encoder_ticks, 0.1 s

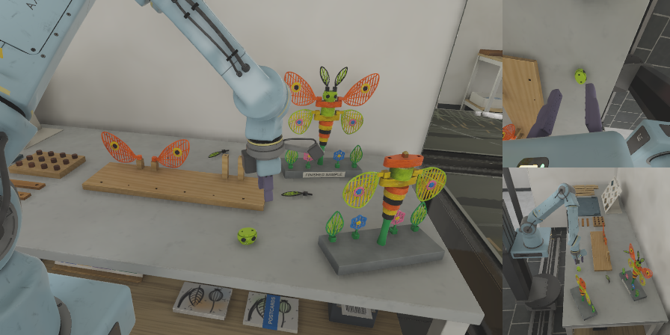R joints -3 46 -54 120 48 45 146, 418 -274 134, 4 -10 -99, -93 -37 0, 38. Torso joints 585. Base. Camera -126 -317 464, 88 13 -45, 16 -99 4
2013,2572,1433,3415,2593,2560,3714,38,585,0,0,2048

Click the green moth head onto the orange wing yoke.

2030,2619,1496,3434,2659,2552,3689,38,585,0,0,2048
